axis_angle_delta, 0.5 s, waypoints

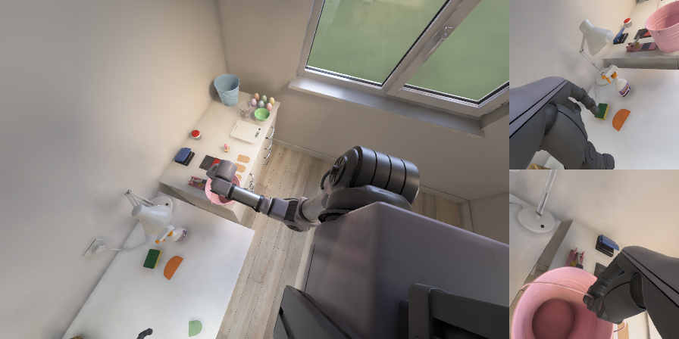R 464 -276 1076, -13 3 -99, 96 -23 -14, 0, tips 13 46 122, 21 49 125, 5 50 125, -11 49 121, -28 47 109. L 381 320 1175, 0 0 -100, -82 57 0, 39, tips 15 -9 124, 24 -83 126, 5 -44 74, -11 -40 66, -27 -37 60. Base. Camera 182 -57 1884, 15 -39 -91, -93 -36 0

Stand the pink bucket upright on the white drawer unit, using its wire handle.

right position: -2.7 0.6 -0.7; rotation: 0.04 0.99 0.15 0.1; gripper: 0.0; thumb: 0.0 -0.1 0.0; index: 0.0 0.1 0.0; middle: 0.0 0.1 0.0; ring: 0.0 0.1 0.0; little: 0.0 0.1 0.0
left position: 0.0 0.0 0.0; gripper: 3.9; thumb: 0.0 0.1 0.0; index: 0.0 0.0 0.0; middle: 0.0 0.0 0.0; ring: 0.0 0.0 0.0; little: 0.0 0.0 0.0
